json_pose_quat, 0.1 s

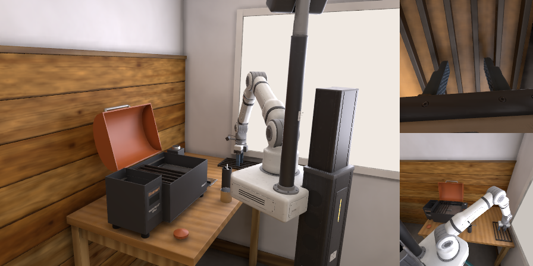R 562 -299 22, 0 0 -100, 42 -91 0, 52. Base. Camera -636 1012 631, 75 -62 -23, -63 -77 2
{"arm": {"position": [0.562, -0.299, 0.022], "rotation": [0.001, 0.977, 0.214, 0.000], "gripper": 0.052}, "base": [0.000, 0.000, 0.000]}

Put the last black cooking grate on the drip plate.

{"arm": {"position": [0.562, -0.299, 0.015], "rotation": [0.001, 0.977, 0.214, 0.001]}}
